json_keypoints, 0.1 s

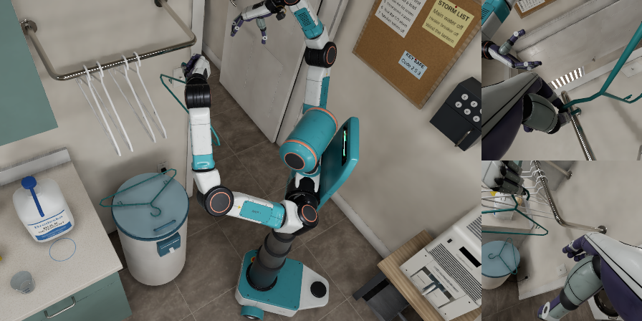R 362 -270 1659, 0 0 -100, 100 0 0, 93, tips 15 -10 122, 21 103 119, 4 105 123, -13 105 119, -28 101 98. L 534 -76 1623, 80 -54 -27, 55 83 -4, 0, tips 16 -42 123, 17 -54 120, 6 -35 83, -9 -31 76, -18 -32 68. Camera 265 890 2439, 1 -61 -79, -97 -20 14
{"right": {"points": [362.1, -269.7, 1779.3, 305.6, -269.4, 1659.3, 418.7, -269.7, 1659.4], "thumb": [14.8, -9.7, 122.0], "index": [21.3, 103.4, 119.1], "middle": [3.9, 105.1, 122.9], "ring": [-12.6, 105.4, 119.5], "little": [-28.4, 101.5, 98.4]}, "left": {"points": [438.6, -11.3, 1655.3, 539.5, -68.1, 1622.4, 528.5, -84.8, 1623.3], "thumb": [16.1, -41.8, 122.7], "index": [17.2, -53.6, 120.4], "middle": [5.9, -35.3, 83.0], "ring": [-8.6, -30.7, 76.2], "little": [-18.2, -31.6, 68.2]}}

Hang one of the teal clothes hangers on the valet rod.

{"right": {"points": [362.3, -269.9, 1779.3, 305.9, -269.6, 1659.3, 419.0, -269.8, 1659.4]}, "left": {"points": [466.3, -5.0, 1670.3, 569.8, -62.9, 1649.1, 558.3, -79.9, 1649.4], "thumb": [14.9, -46.0, 121.5], "index": [17.3, -52.5, 120.4], "middle": [6.1, -35.2, 84.8], "ring": [-9.0, -30.1, 74.6], "little": [-17.1, -31.4, 68.4]}}
